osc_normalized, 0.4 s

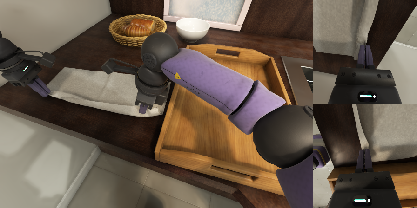R 369 151 35, 4 25 -97, 99 13 7, 2. L 332 449 33, 10 -17 -98, -99 -14 -8, 2. Camera 131 30 349, 62 22 -75, 34 -94 0

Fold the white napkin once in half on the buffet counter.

[-0.081, -0.008, -0.094, -0.012, 0.089, -0.001, 0.96, -0.078, -0.010, -0.088, -0.005, 0.085, 0.000, 1.00]
